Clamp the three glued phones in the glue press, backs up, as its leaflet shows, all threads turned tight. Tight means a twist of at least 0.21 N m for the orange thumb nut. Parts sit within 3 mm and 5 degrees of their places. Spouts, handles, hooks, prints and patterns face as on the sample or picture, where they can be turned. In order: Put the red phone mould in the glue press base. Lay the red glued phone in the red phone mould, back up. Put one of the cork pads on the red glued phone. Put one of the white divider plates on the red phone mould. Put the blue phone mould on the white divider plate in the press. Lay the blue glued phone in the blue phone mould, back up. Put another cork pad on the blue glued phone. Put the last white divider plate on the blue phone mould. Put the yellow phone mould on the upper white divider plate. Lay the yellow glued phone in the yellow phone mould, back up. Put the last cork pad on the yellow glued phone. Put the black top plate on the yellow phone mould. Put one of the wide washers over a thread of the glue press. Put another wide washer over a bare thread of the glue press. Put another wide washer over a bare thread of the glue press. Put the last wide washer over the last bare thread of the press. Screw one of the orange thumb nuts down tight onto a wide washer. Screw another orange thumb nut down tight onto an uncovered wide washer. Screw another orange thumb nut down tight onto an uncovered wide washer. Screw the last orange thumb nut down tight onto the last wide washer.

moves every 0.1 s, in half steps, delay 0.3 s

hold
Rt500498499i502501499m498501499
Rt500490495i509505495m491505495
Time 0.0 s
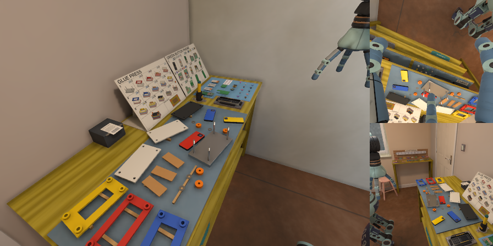C535 R631560395500600499445500417142t500418647i571541647m429541647e626480311

Rt500481488i518510489m482510489
Rt500476483i521512484m479512484
Rt500481485i517510486m483510486
Rt500491491
hold
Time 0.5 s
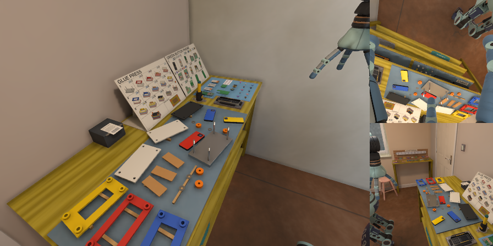C535 R631560395500600499445500417142t500405639i582547640m418547640e626480311

Rt500500499
hold
B504501501
B514502503
B528504505
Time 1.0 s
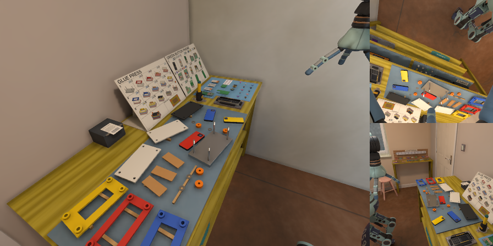C535 R631560395500600499445500417142t500391627i595555629m405555629e626480311

B541505507
B551507509
B557508510
B560509511
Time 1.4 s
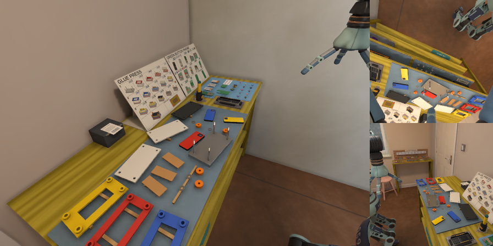C535 R623560398500600499446500416142t500391627i595555629m405555629e616480316

B558508510
B553508509
B545507508
B535505507
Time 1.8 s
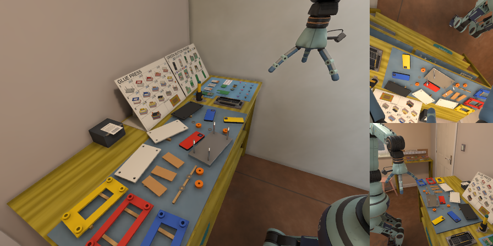C535 R600560408500600499448500415142t500391627i595555629m405555629e598480324

B522503504
hold
hold
hold
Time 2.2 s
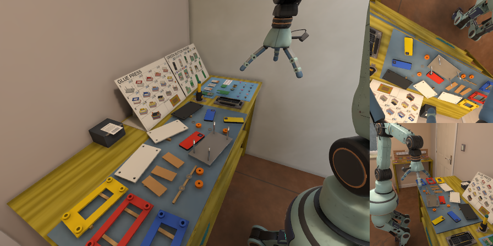C535 R578560416501600499450500413142t500391627i595555629m405555629e578480331

hold
hold
hold
hold
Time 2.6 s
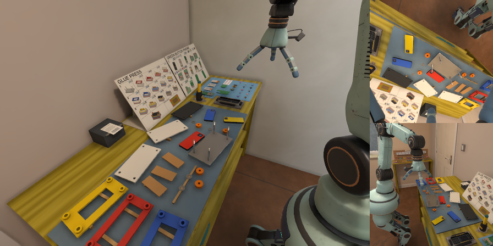C535 R577560416500600499450500413142t500391627i595555629m405555629e576480332

hold
hold
R484506488500508500500t500508507i493496505m507496505
R467512474500516500500t500513511i489494508m511494508
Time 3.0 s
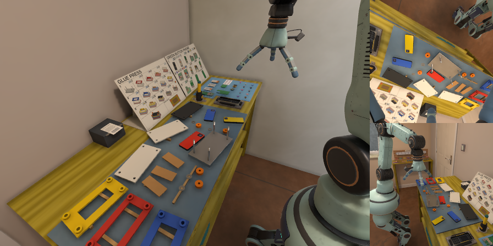C535 R577560416500600499450500413142t500391627i595555629m405555629e576480332

R446518459500526500500i489494508m511494508
R430524449500538500500t500512509i490495507m510495507
R421528442500548502500t500512508i492495506m508495506
R418530440500556502500t500511507i488493508m512493508
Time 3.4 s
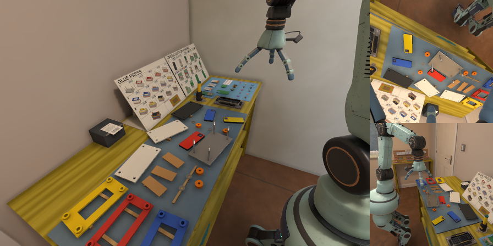C535 R573561414500600499445500416142t500398633i590552633m410552633e576479330

R416530437498564501500t500502500i496497502m504497502
R414528437498568501500t500511504i482489508m518489508
R414530437500572502500t500500501i498499502m502499502
R416530437499576504500t500499500
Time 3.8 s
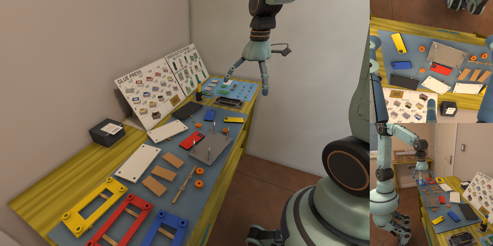C535 R557567402501600500420501440142t500413644i579546641m421546641e575478322

R414530437497580503500t500499500i503502500m497502500
R412530436498584501500
R414530437498584501500
R414530437497586503500
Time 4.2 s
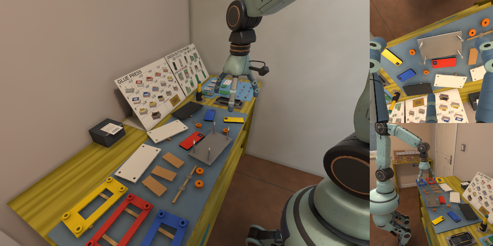C535 R538574388500600500401500490142t500416645i572541646m428541646e576477318

R414532437497588503500
R414532437498586501500
R414530437498586501500
R414530437498588501500
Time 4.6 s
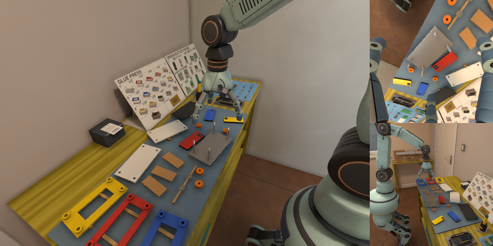C535 R519580375500600500414500551142t500417646i572542646m428542646e573478320

R414530437498586501500
R412532436500584502500
R412532436500582502500
R414530437498580501500
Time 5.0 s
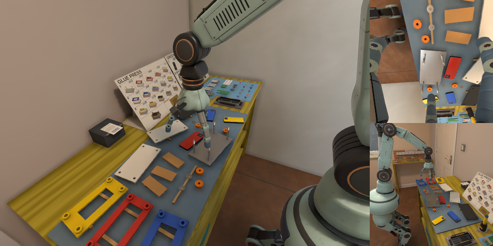C535 R501587361500600500463500593142t500417646i572542646m428541646e565480323

R414530437498576501500
R416532437498570501500
R414534437498566501500
R414532439498562501500
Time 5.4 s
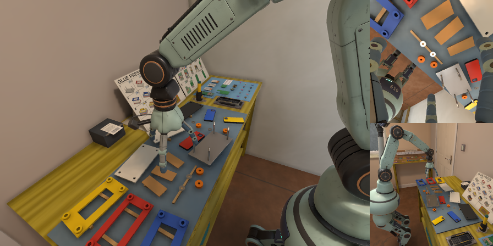C535 R482593347500600500524500597142t500417646i572542646m428541646e552485325

R414534437500558500500
R418538440500548500500
R421544442500534502500
R424546445500522502500
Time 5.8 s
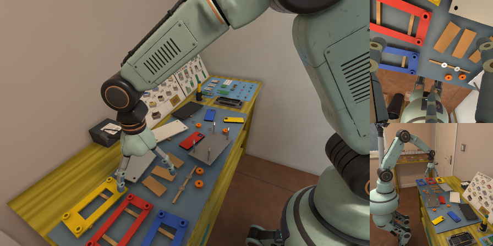C535 R461601332500600500572500570142t500417646i572541646m428541646e533496322

R437548454
R454548467
R472542479
R486534491
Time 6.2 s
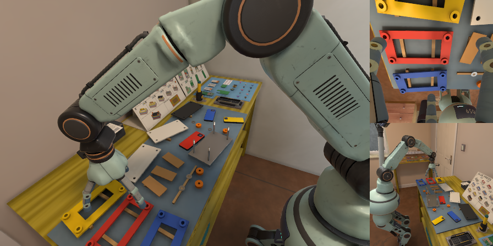C535 R444610320501600501586499551142t500417646i572541646m428541646e519508317

R495520497500502502500
R498506500
hold
hold
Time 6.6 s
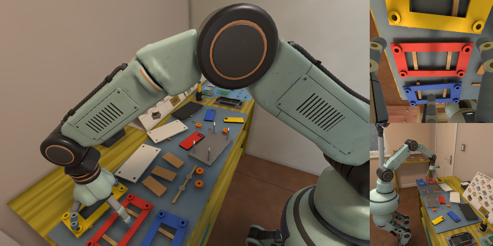C535 R439618316501600501586499551142t500417646i572541646m428541646e514514316

R504514499498498500500
R509528498
R511536498500498498500
R510540500502496499500
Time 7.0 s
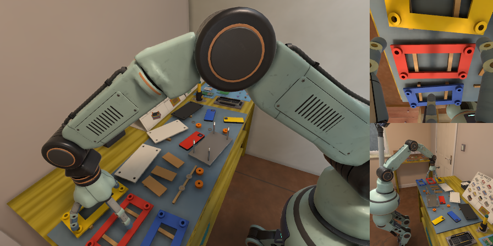C535 R439619316500600500586500551142t500417646i572541646m428541646e514514316

R508542500
R504540499
R502532500
R502522500
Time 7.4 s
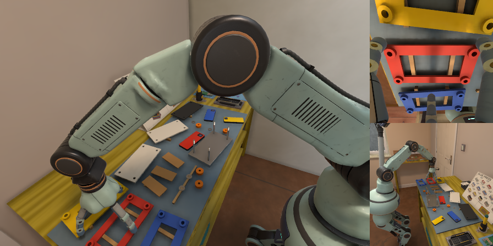C535 R441626315501600500585499552142t500417646i572541646m428541646e513516316

R502512500
R500504500
hold
hold
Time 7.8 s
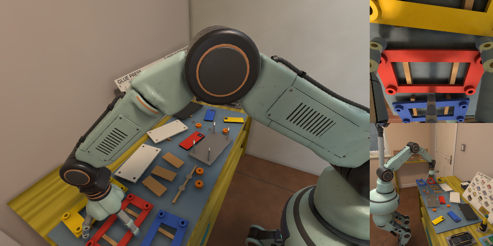C535 R442633315501600501585499553142t500417646i572541646m428541646e511519316

Rt500506501i494497500m506497500
Rt500514501i489494500m511494500
Ri490494500m510494500
Rt500502501i498499502m502498502
Rt500502502i495498503m507495504
